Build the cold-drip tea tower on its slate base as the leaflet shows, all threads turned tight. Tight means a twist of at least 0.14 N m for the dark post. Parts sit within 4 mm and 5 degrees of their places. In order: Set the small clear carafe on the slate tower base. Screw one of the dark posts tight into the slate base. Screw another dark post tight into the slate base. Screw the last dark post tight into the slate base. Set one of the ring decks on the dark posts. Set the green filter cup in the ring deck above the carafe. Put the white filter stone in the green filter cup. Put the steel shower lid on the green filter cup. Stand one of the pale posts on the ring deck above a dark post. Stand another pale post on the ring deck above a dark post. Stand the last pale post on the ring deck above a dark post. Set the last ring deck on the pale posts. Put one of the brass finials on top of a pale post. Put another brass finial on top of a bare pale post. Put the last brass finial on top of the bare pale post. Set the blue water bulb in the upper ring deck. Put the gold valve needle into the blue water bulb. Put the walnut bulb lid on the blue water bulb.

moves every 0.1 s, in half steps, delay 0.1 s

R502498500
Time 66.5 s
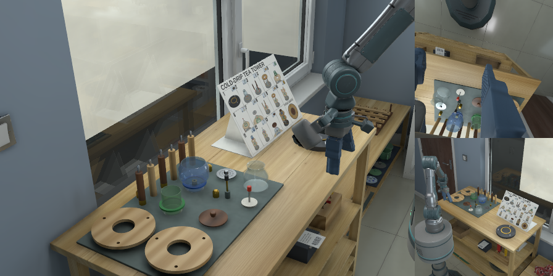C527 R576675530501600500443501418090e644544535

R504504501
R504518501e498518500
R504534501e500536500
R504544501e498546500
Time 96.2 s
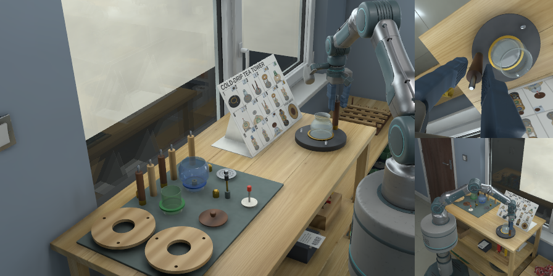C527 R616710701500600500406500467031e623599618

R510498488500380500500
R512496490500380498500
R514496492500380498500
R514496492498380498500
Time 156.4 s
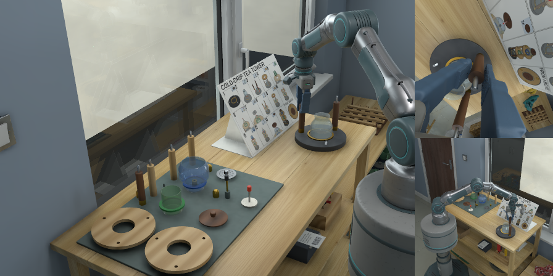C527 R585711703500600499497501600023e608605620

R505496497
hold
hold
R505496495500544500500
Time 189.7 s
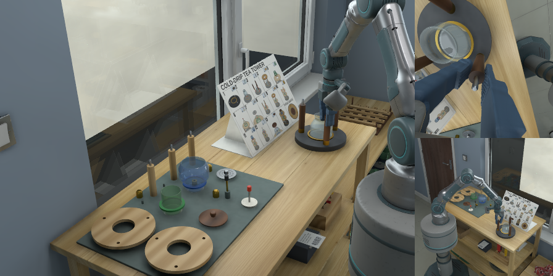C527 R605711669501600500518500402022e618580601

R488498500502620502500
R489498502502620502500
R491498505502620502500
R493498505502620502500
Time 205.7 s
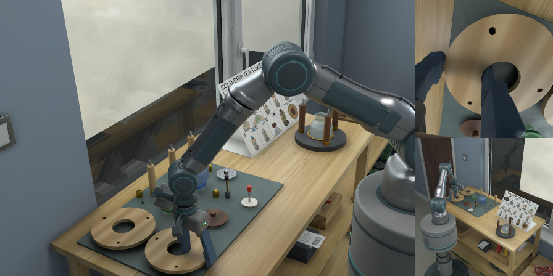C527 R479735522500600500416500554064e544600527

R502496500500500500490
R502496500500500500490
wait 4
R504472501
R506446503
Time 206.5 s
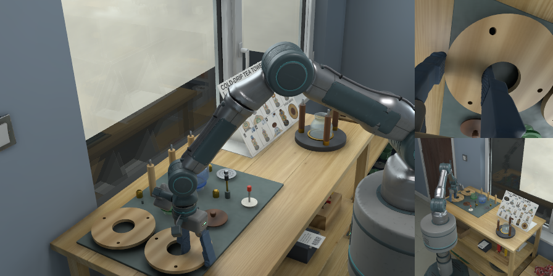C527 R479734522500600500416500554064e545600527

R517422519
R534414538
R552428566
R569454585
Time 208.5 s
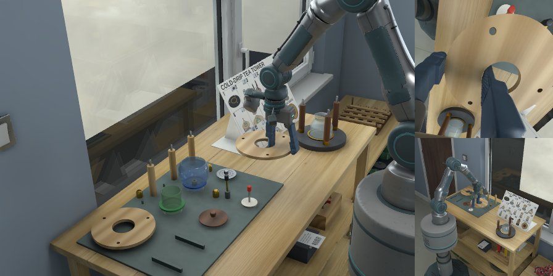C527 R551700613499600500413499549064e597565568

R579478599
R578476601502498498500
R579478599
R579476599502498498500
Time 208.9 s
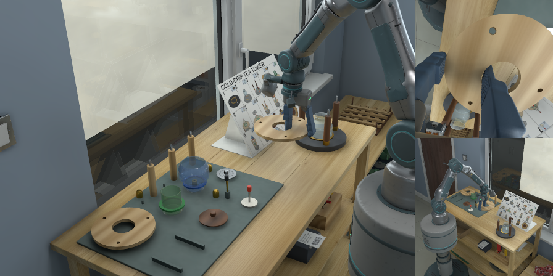C527 R566696631499600499412500548064e603565573

R579476599502498498500
R579476599502498498500
R579478599502498498500
R579476599502498498500
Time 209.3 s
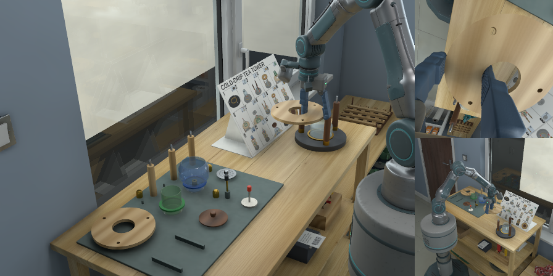C527 R582692652500600499411500546064e610567582

R579476599502498498500
R577476596
R577478594502498500500
R574482590502498500500
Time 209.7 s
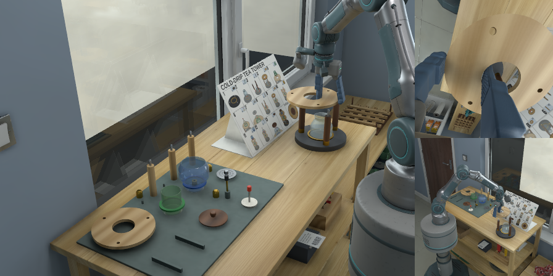C527 R601687676500600500411500545064e618574595

R559502573502498498500
R540522551502498498500
R520538526
R507542507
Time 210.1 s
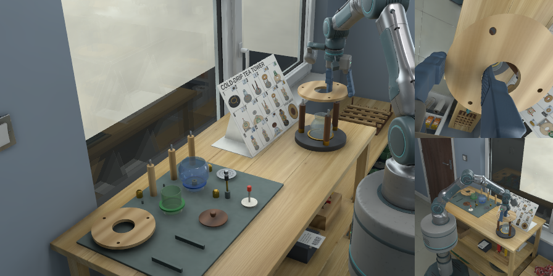C527 R610690688500600500410500544064e621580603

R502526498
R501506496
hold
hold
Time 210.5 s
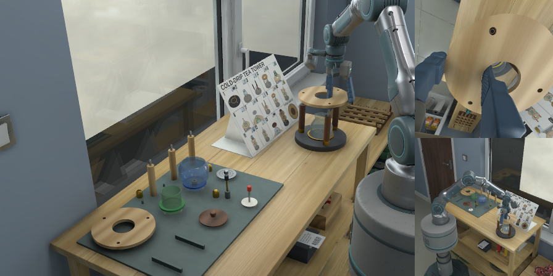C527 R610695688500600500410500544064e621583605

hold
hold
R499496496
R499496494
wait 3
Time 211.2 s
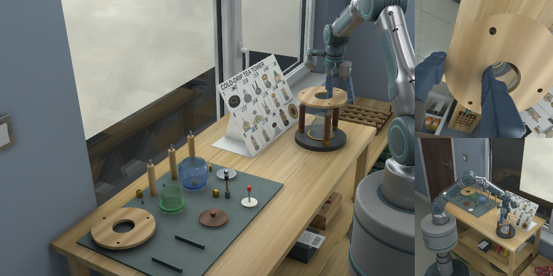C527 R610695688500600500410500544064e621583605

R500506498
R498516500
R498518500
R500516498
R501518496
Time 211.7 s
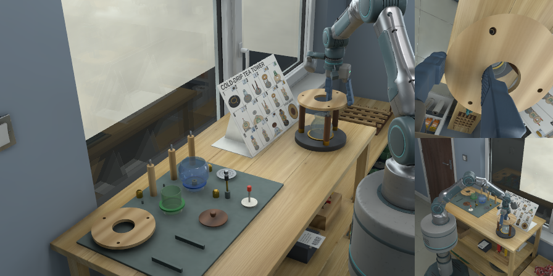C527 R610699688500600500410500544064e621584607

R500522498
R500522498
R500520498
hold
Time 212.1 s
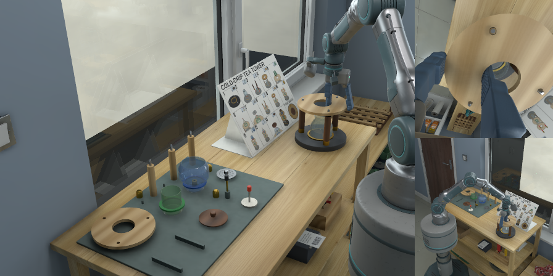C527 R610705688500600500410500544064e620587609

R501500496
hold
hold
R500498498500500500512
hold
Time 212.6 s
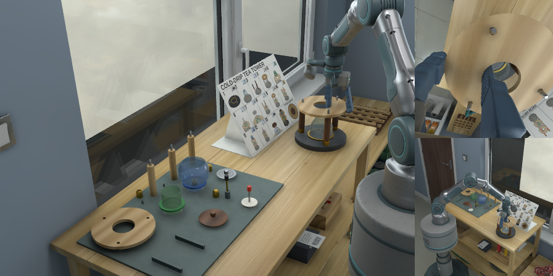C527 R610705688500600500410500544064e620587609

hold
hold
hold
R498496498
R496496499
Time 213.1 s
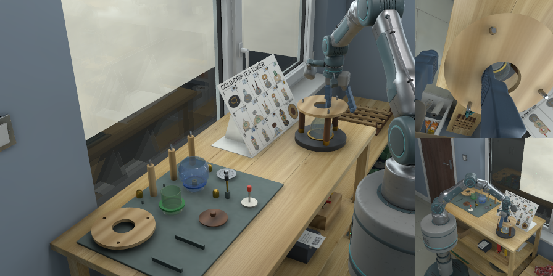C527 R610706688500600500410500544076e620587609

hold
hold
hold
R501472496
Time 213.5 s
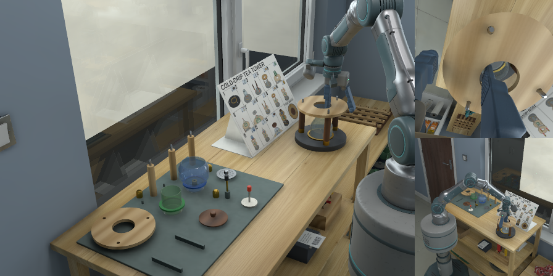C527 R609706688500600500410500544076e620588609

R499442496
R488410488
R472400475500500500504
R445414456500496500500
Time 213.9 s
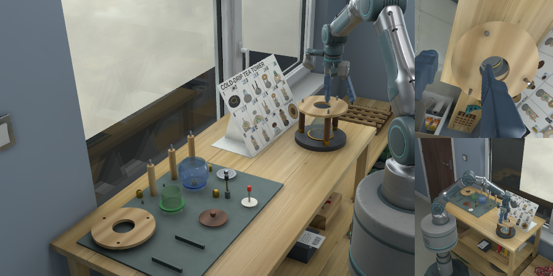C527 R608692687500600500410500544076e620583605

R421444440500494500500
R402476431500494500500
R397500426498492500500
R395512423498492500500
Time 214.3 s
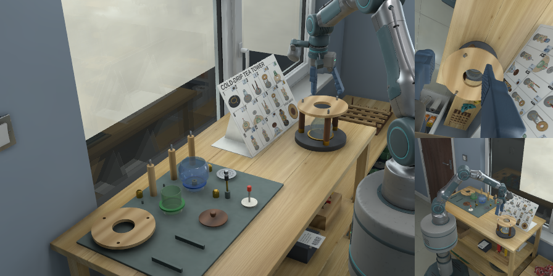C527 R590683675500600501408500540080e614574594

R397512424500492502500
R395512423500492502500
R395512423500494502500
R395514423500494502500
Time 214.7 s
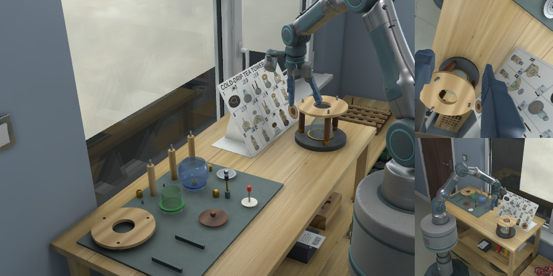C527 R567686659501600501406500535080e605571586

R397514424500492502500
R395512423498492502500
R395512423498492502500
R395514423500492502500
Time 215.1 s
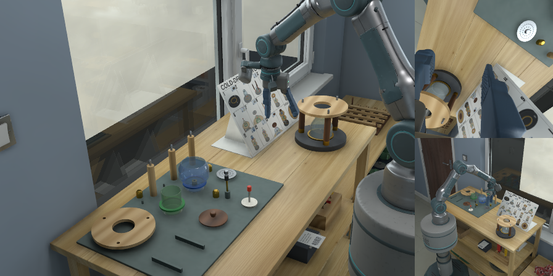C527 R542690641501600500404501529080e593572579

R395512423500492502500
R395512423500492502500
R395512423500492502500
R397512424500494502500
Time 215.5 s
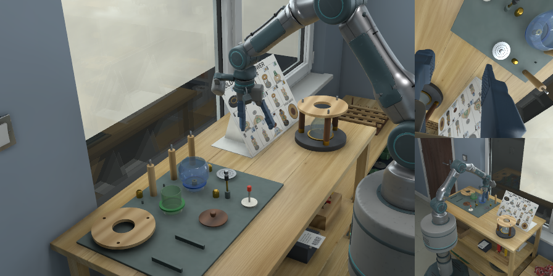C527 R523693627501600501403501524080e584574575

R397512424498494502500
R395514425498492502500
R395514425500492502500
R397512424500492502500
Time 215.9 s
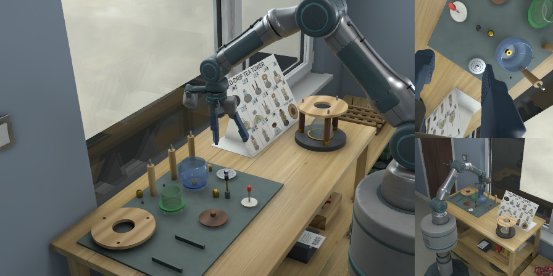C527 R500696611501600500402501519080e571580570

R399512424500492502500
R397512426500492502500
R397512426500492502500
R399512426500494502500
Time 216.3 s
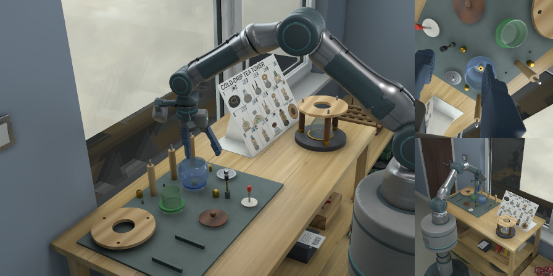C527 R474699593501600501401501512080e555593562

R403516429500494502500
R419530442497494504500
R440544457497496504500
R469550479500498502500
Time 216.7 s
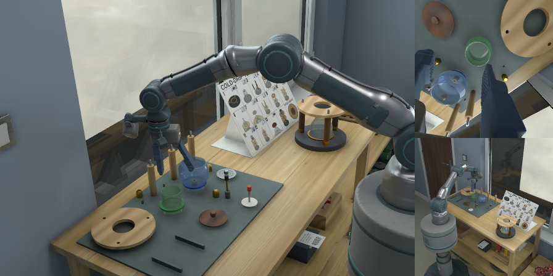C527 R458705581501600500400501509080e545604558

R491546492
R502526500
R504506503
hold
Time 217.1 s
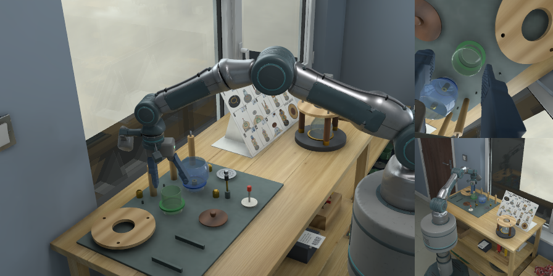C527 R455713579501600500400500508080e541612557

hold
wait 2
R506496503
hold
R506496503
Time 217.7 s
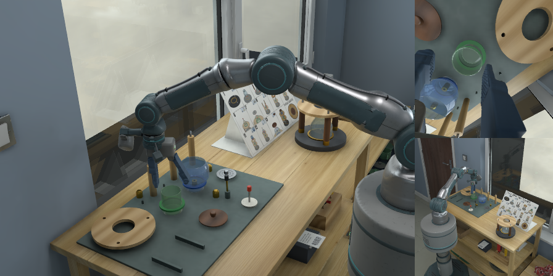C527 R455713580500600500400500508080e541612557

hold
hold
hold
R502520498
R502544498
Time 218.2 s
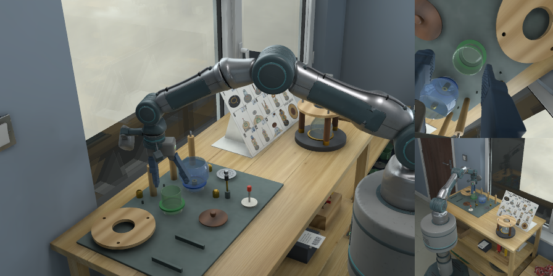C527 R455713580500600500400500508080e541612557

R504552499
R506540501
R508522501
R508508499
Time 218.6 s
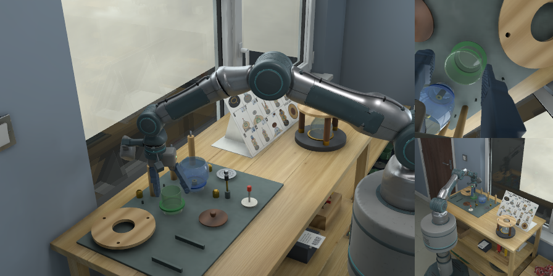C527 R455722579500600500400500508080e539616557

hold
hold
R502498500500500500480
hold
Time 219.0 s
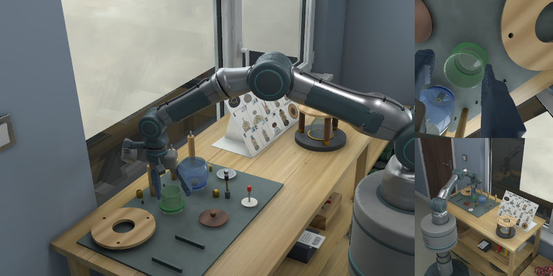C527 R456724579500600500400500508080e539616557

hold
R502496500500500502500
hold
R502496500500500500493
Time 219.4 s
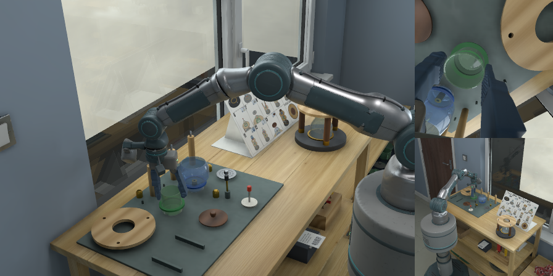C527 R456724579500600500400500508065e539616557

R504496501
hold
R504496501500500500504
R502492500
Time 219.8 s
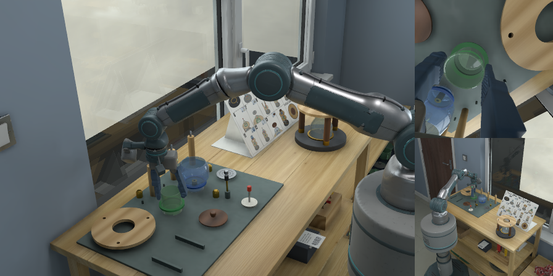C527 R456724579500600500400500508065e539616557

R502472500
R504444501
R510410504
R519386509
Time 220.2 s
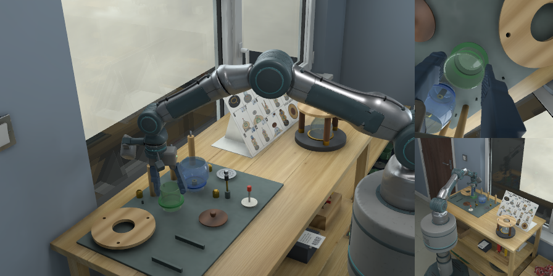C527 R456719579500600500400500508065e540614557

R536384526
R555398544
R575424561
R592446570
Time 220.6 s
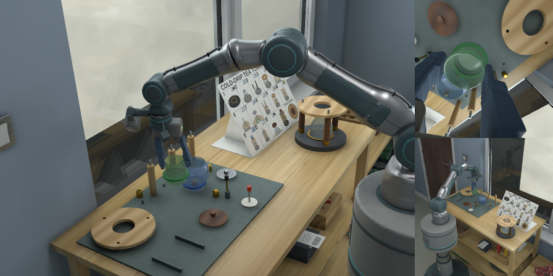C527 R462696585500600500400500508065e549599558

R598468578
R600478580
R600482582
R602482580
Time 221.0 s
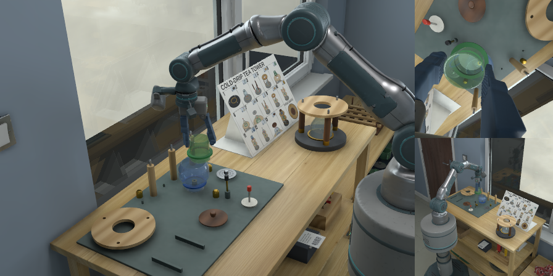C527 R485688603499600500400499508065e566583566

R602482580
R602482580
R600480580
R600480580
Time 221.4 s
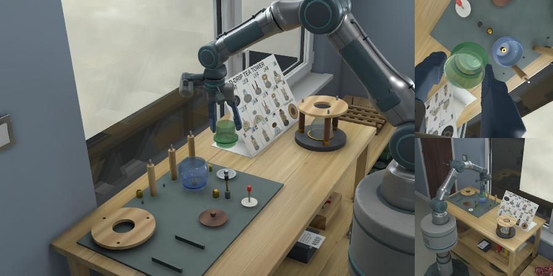C527 R503685618499600500400499508065e575577570

R600482580
R600484580
R600482578
R600482578
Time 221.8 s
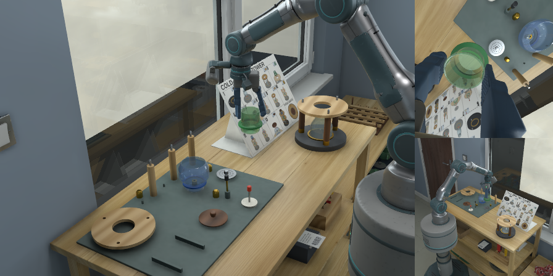C527 R527682637499600500400499508065e589573578

R600480578
R600480580
R598480580502500498500
R598482578
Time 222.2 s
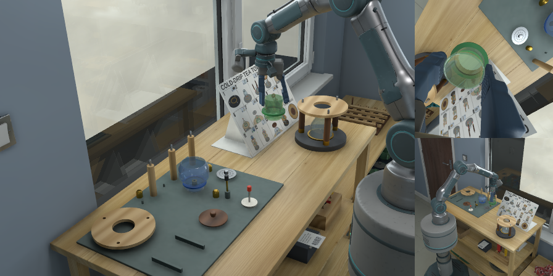C527 R546679652499600499400499508065e596572582

R599482576
R598482578
R598482578
R599482576
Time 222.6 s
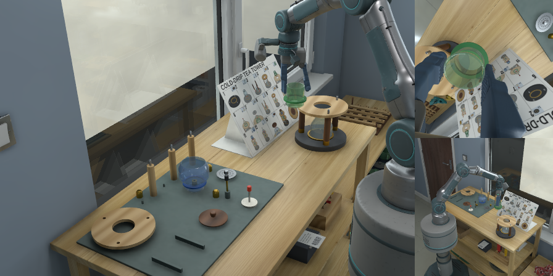C527 R570675672499600500400499508065e607574592

R599480576
R593484573
R575504559
R554526540
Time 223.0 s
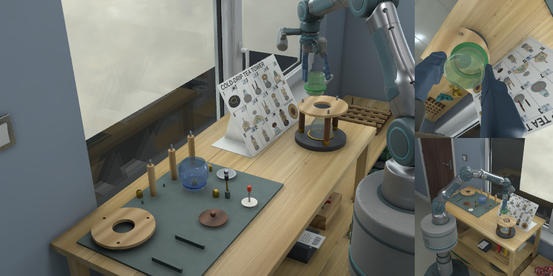C527 R590672688499600500400499508065e614580601

R529540521
R509542506
R501526496
R501506496
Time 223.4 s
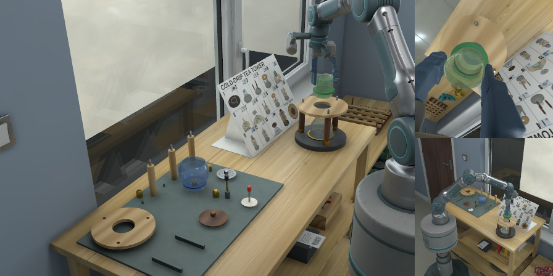C527 R595680693499600500400500508065e615583604

R501496496
hold
hold
hold
R499496496
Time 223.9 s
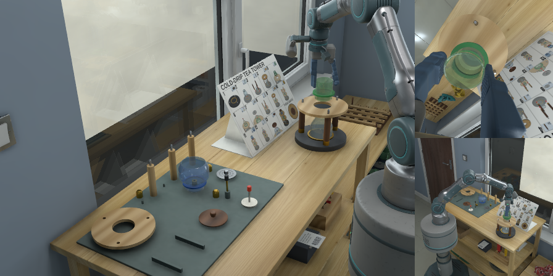C527 R595682693500600500400500508065e615583605

R497496493
hold
hold
hold
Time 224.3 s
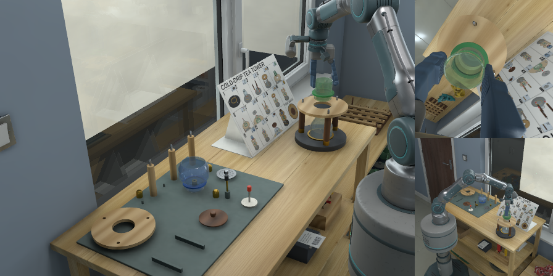C527 R595682692500600500400500508065e615583604

R501510496
R501524496
R500528498
R502524498
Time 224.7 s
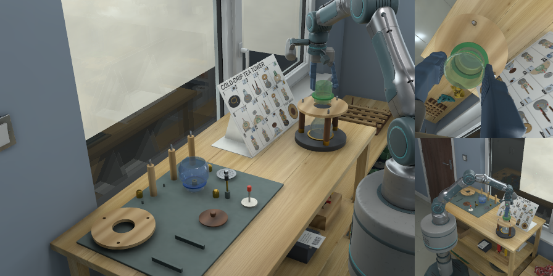C527 R595685692500600500400500508065e615584605

R503520496
R501520496
R501522496
R500522498
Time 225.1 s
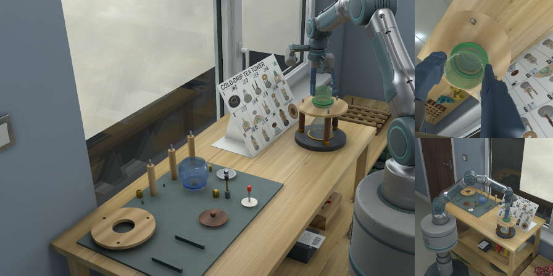C527 R595691692500600500400500508065e614586607

R501512496
hold
R501496496
R500496498
